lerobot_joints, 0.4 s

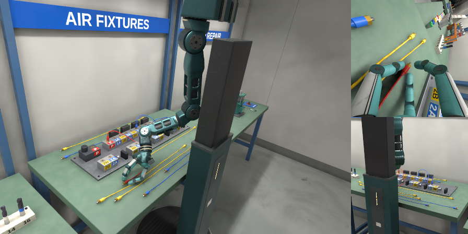R joints -53 -15 84 48 -74 -10, 131 314 22, 2 83 -56, 87 27 42, 27, tips 0 -21 153, 19 11 153, -19 11 153. Torso joints 832. Base. Camera -463 875 730, 50 -76 -41, -80 -59 12
{"j1.pos": -52.7, "j2.pos": -14.5, "j3.pos": 83.6, "j4.pos": 48.1, "j5.pos": -73.5, "j6.pos": -9.8, "grip.pos": 18, "thumb_x.pos": 0.0, "thumb_y.pos": -21.3, "thumb_z.pos": 152.5, "index_x.pos": 18.5, "index_y.pos": 10.7, "index_z.pos": 152.7, "middle_x.pos": -19.1, "middle_y.pos": 11.0, "middle_z.pos": 152.9, "t1.pos": 832.0, "forward.pos": 0.0, "left.pos": 0.0, "turn_left.pos": 0.0}

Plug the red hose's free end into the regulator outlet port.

{"j1.pos": -52.8, "j2.pos": -14.4, "j3.pos": 82.7, "j4.pos": 48.3, "j5.pos": -72.8, "j6.pos": -10.1, "grip.pos": 9, "thumb_x.pos": 0.0, "thumb_y.pos": -14.0, "thumb_z.pos": 152.7, "index_x.pos": 11.6, "index_y.pos": 6.6, "index_z.pos": 152.8, "middle_x.pos": -12.4, "middle_y.pos": 7.0, "middle_z.pos": 152.9, "t1.pos": 831.8, "forward.pos": 0.2, "left.pos": 0.0, "turn_left.pos": 0.0}
